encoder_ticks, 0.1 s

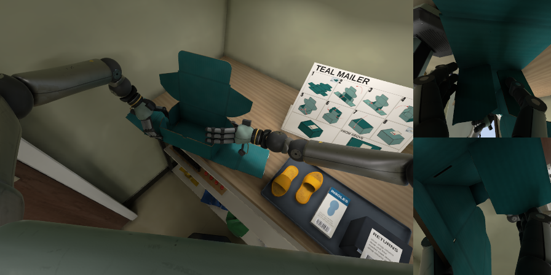R joints 63 44 -106 94 15 18 -4, 575 8 926, 34 93 -18, -84 38 38, 126, tips 0 -76 144, 23 78 145, 0 76 146, -23 75 146. L joints 85 42 -108 65 -58 37 -80, 598 250 874, -9 -55 -83, 95 -29 9, 89, tips 0 55 145, 23 -52 147, 0 -53 147, -23 -57 146. Torso joints 765. Base. Head 6 54. Camera 126 7 1481, 58 6 -82, 10 -99 0
2765,2546,843,3115,2222,2252,2004,126,0,-76,144,23,78,145,0,76,146,-23,75,146,3010,2530,820,2788,1388,2475,1139,89,0,55,145,23,-52,147,0,-53,147,-23,-57,146,765,0,0,2048,2114,2668

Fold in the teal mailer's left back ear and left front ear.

2751,2538,836,3103,2238,2253,1972,119,0,-71,147,23,69,149,0,76,146,-23,76,146,3028,2491,782,2739,1368,2516,1085,90,0,55,146,23,-53,147,0,-53,147,-23,-55,147,764,0,0,2048,2112,2667
